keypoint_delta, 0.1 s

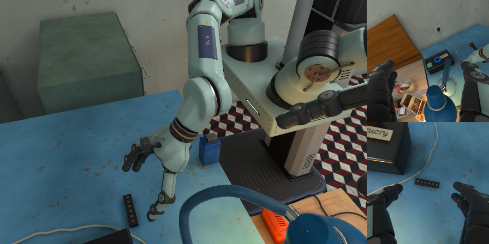R -96 591 431, -52 84 -18, -43 -7 90, 122, tips 0 -73 176, 15 71 178, -15 72 178. L 173 260 250, -83 47 -29, -15 32 94, 152, tips 0 92 177, 15 -91 178, -15 -91 178. Camera 676, 0 66 75, 100 0 0

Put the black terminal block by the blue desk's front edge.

R498505499498500504502501495t500503500i500499500m500497500 L500500500
